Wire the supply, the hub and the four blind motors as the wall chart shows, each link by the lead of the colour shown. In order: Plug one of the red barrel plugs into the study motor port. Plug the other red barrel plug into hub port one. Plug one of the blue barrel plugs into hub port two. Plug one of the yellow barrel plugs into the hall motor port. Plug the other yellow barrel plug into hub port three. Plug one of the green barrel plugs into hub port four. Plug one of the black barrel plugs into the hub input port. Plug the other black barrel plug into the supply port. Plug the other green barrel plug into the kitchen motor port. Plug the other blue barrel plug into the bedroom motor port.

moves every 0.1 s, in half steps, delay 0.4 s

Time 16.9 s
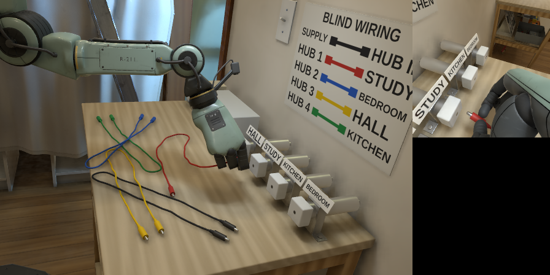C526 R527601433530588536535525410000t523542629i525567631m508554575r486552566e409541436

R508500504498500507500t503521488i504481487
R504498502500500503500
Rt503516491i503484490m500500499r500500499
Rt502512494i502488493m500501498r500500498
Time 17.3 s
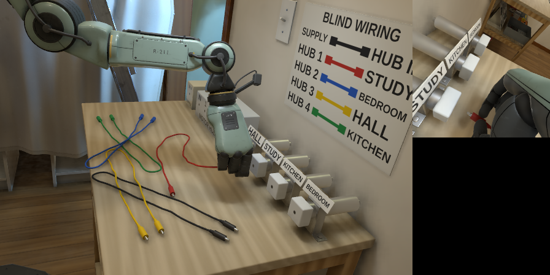C526 R527606432505596527527525407000t523542629i525567630m508554575r486552567e426532438

Rt502509495i502491494m500500499r500500499
hold
Rm500500501r500500501
hold
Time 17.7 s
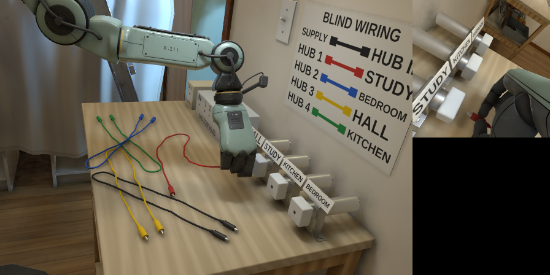C526 R528606433502597526525525407000t523543629i525567631m508554575r486552567e430529439

hold
R506500501502492493500
R512498503505484486500
R514498505505484486500t502511495i502490494m500499501
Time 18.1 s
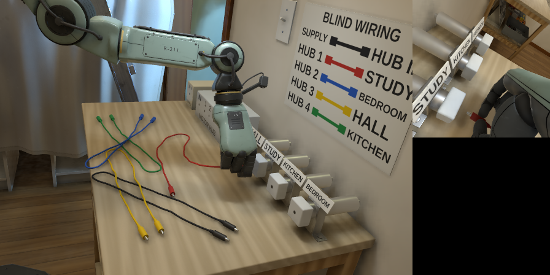C526 R528606433502597526525525407000t523542629i525567630m508554574r486552566e430529439

R516498505504488489500t501509496i501491495
R515500506502494493500
R513500508
R513498510i502491494
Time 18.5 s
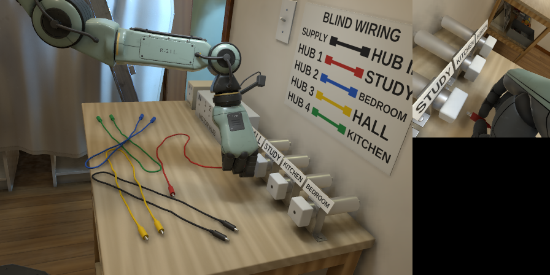C526 R529606433505596528532525409000t523542629i525567630m508555575r486552567e428531438

R517496512t501510495i502490493
R520496513t503513494i503488492
R521496514t503514493i503485491
R518498511t504516492i503483489
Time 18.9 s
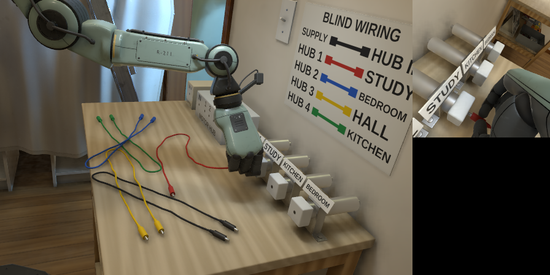C526 R532606434508595530538525411000t523542629i525567631m508554576r486552567e427531438

R513496508t504516491i502480486
R504496505t505518490i503478485
R497498502i504479485
R497498500
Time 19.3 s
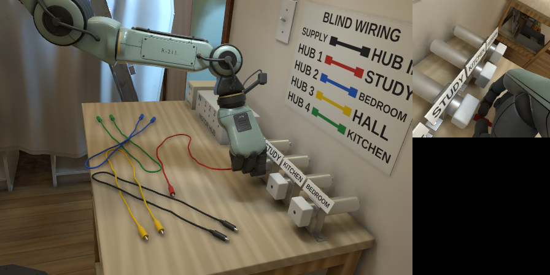C526 R534606435508595530538525411000t522544628i527568631m508554576r486552567e430529439

hold
R498498501
hold
hold
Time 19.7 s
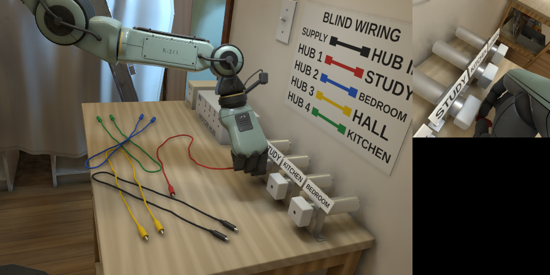C526 R535606436509595530538525411000t522544628i525568631m508554576r486552567e430529439

R498500501
R500502500
R502502503
R505502504t504515492i503482487m500501499
R508502504t504514493
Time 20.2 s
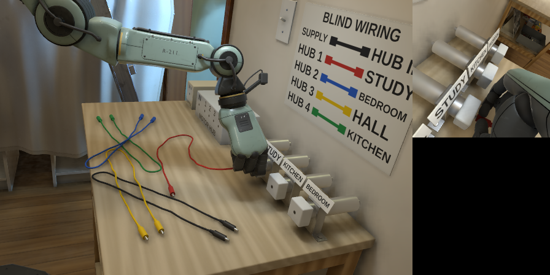C526 R535606435508595530538525411000t522544628i525568631m508554576r486552567e430529438

R509500506t505516492i504481486
Rt504518490i503479484
Rt505518490m500499501
R508500504i505479485
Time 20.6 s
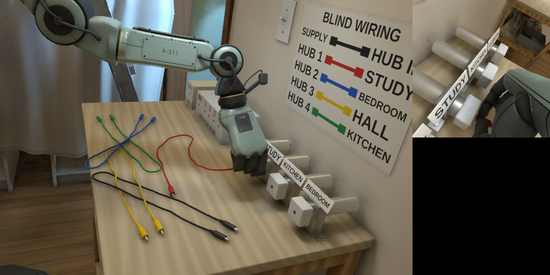C526 R535606435508595530538525411000t522544628i525568631m508554576r486552567e430529439

hold
Rt503514493i503484489
R507500502t501505498i501494497
R504500502t500499500i501500500
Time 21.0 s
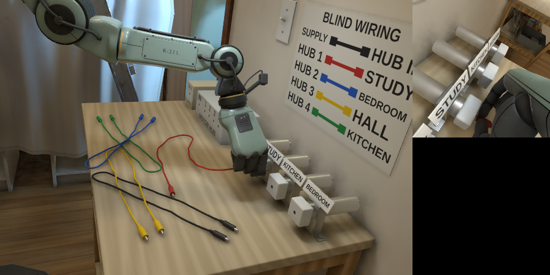C526 R535606436508595530538525411000t522544628i525568631m508554575r486552567e431529439

R501502502i500501500
R500502500i500501500
Rt501499500i500501500
R497500500t501497500i500503500
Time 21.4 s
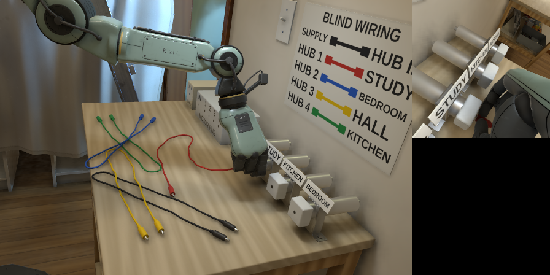C526 R535606436509595530538525411000t522544628i525568631m508554576r486552567e431529439

R494502499498502504500t500492500i499509499m500499504r500498504
R494502499496506508500t500492501m500499508r500498506
R493502498495508514500t500496500m500498509r500499506
R490502497495510516500t500499500i499502500m500500507r500499507
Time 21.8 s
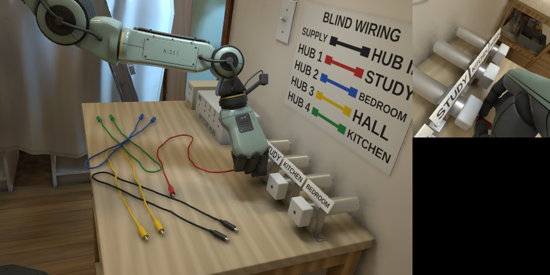C526 R536606436508595530539525411000t522542628i525569631m508554576r486552567e430529439

R490504497494510515500m500500505r500499506
R492502499495508514500m500501503r500498505
R494500499m500500502
hold
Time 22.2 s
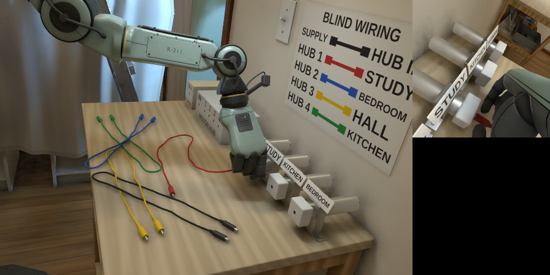C526 R534607435504596528534525409011t522535629i524578630m508552584r486550572e433526439

Rm500500501
hold
Rt500502500i500499500
Rt500505500i500495500
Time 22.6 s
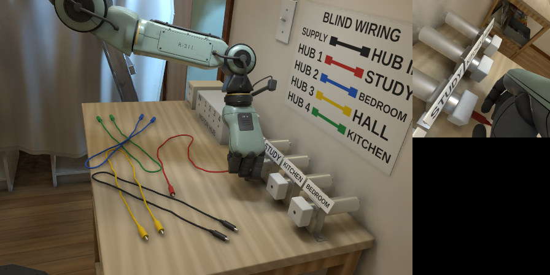C526 R532607435497597525526525407011t522535629i523578630m508552589r486548579e439522441

hold
Ri501495500
Ri501495500
Rt500501500i501495500
Rt500501500i500495500
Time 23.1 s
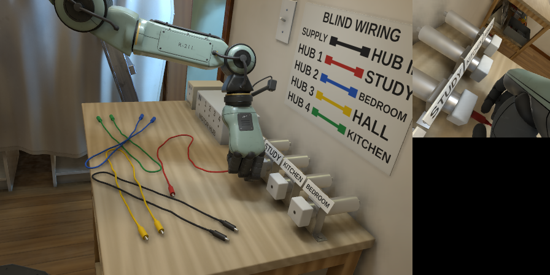C526 R532607435496597525526525407009t522537629i523577630m508552589r486548579e439522441

Rt500503500i500495500
Rt500501500i499500500
Rt501507496i501494496m500500499r500501499
Rt502515492i503486491m500500496r500500497
